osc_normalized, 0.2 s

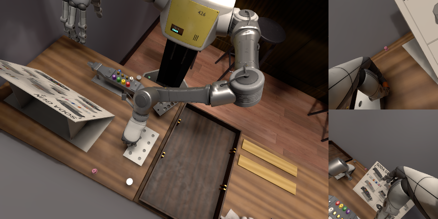R 514 -258 374, 0 0 -100, 100 0 0, 104, tips 9 -10 133, 25 112 135, 7 113 135, -11 113 131. L 698 -42 18, 0 0 -100, -100 -2 0, 4, tips 16 -35 134, 17 -63 136, 7 -47 77, -11 -44 69. Base. Camera 882 40 766, -46 1 -89, -34 92 19

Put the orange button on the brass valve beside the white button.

[0.000, 0.000, 0.000, 0.000, 0.000, 0.000, -1.00, 0.000, 0.000, 0.000, 0.000, 0.000, 0.000, 0.000, 0.000, 0.000, 0.000, 0.000, 0.000, 0.002, 0.000, 0.006, 0.000, 0.000, 0.000, 1.00, -0.008, -0.003, -0.001, 0.001, 0.006, -0.003, 0.000, -0.001, -0.012, 0.000, 0.000, -0.017, 0.000, 0.000, 0.000]
